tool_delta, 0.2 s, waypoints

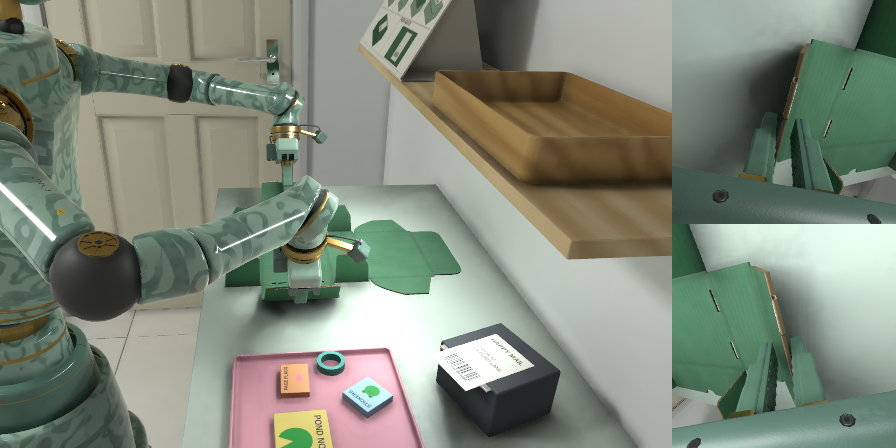R -42 511 801, -6 90 42, 12 43 -90, 14. L -94 511 1209, 6 91 -41, 13 -42 -90, 14. Base. Camera 1366, 1 43 90, 100 -3 0

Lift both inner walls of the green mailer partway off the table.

R500498500500500500486 L499501500500500500486 B500500500
